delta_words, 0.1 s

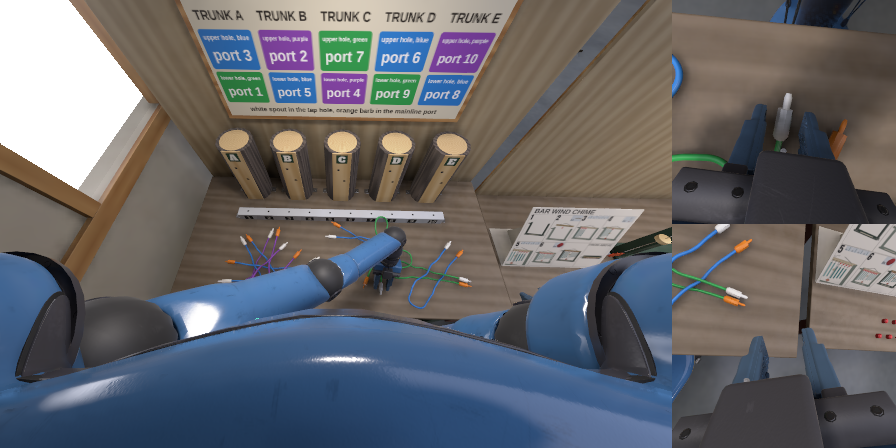R 549 643 117, 22 84 50, 91 -36 20, 36. L 173 864 196, -8 86 -50, -99 -1 14, 35. Base. Head 0 62. Camera 1738, 0 88 47, 100 0 0

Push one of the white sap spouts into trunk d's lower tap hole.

R right 0 L down 5 away 1 tipaway 0 B500500500
